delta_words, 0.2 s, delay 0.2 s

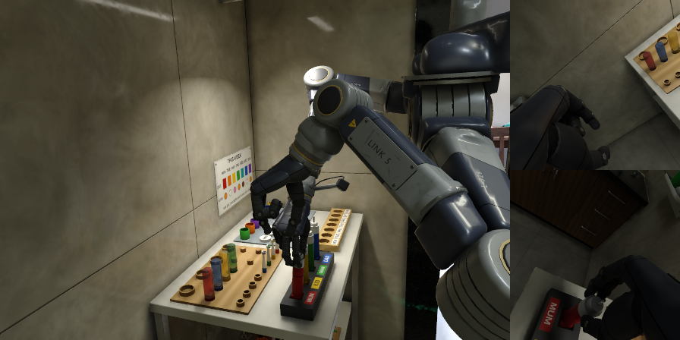R 79 411 798, 2 100 0, -52 1 -85, 19, tips 15 29 124, 25 63 125, 6 63 124, -10 43 56, -22 42 51. L 27 243 592, 0 100 0, 93 0 -37, 14, tips 15 -27 124, 15 -67 126, 6 -44 74, -10 -40 66, -21 -39 60. Base. Camera 545, -1 23 97, 100 6 0

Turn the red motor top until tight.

R left 8 away 6 cw 10 tipleft 1 close 15t504527490i497486495m500487495r500500501l501499501 L away 3 tipaway 0t500501500i500500500m500500500r500500500l500500500 B500500500
